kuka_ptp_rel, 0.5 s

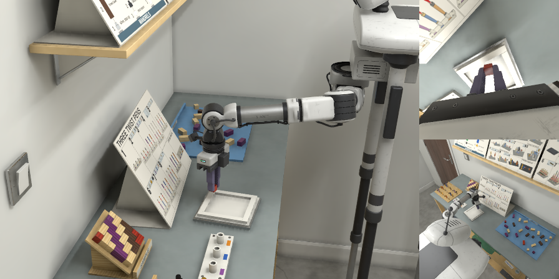R joints -88 106 99 82 72 85 30, 635 428 931, -1 -1 -100, -37 -93 1, 18. Torso joints 604. Base. Camera 394 1886 1780, 16 -89 -43, -98 -18 1

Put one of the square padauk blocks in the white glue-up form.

PTP_REL {A1 3.49, A2 -1.93, A3 2.28, A4 -13.62, A5 -0.05, A6 1.33, A7 -3.01}
GRIP(0.0)
